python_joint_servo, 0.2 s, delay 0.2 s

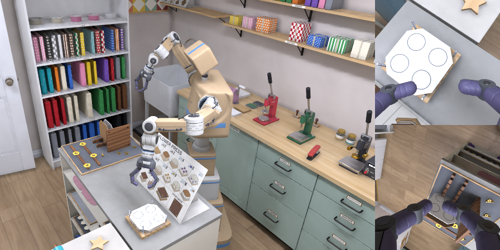R joints 147 22 -115 113 -71 21 36, 422 -205 1192, 42 -7 -90, -69 62 -37, 12, tips 0 -15 146, 0 14 146. L joints 119 65 -123 88 -83 -16 -91, 404 613 1022, 17 43 -88, 93 -37 0, 48, tips 0 33 130, 0 -32 131. Torso joints 547. Base. Camera 400 1839 2031, -14 -87 -48, -99 13 5
right.servo_j([2.562, 0.379, -2.015, 1.967, -1.244, 0.373, 0.630])
right.gripper.move(0.012)
right.move_thumb(0.000, -0.015, 0.146)
right.move_index(0.000, 0.014, 0.146)
left.servo_j([2.086, 1.126, -2.152, 1.529, -1.447, -0.275, -1.593])
left.gripper.move(0.048)
left.move_thumb(0.000, 0.033, 0.130)
left.move_index(0.000, -0.032, 0.131)
torso.move(0.547)
base.move(0.000, 0.000, 0.000)

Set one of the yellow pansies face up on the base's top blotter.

right.servo_j([2.562, 0.375, -2.015, 1.965, -1.245, 0.374, 0.631])
right.gripper.move(0.013)
left.servo_j([2.085, 1.129, -2.153, 1.530, -1.444, -0.276, -1.596])
base.move(-0.006, -0.009, -0.145)
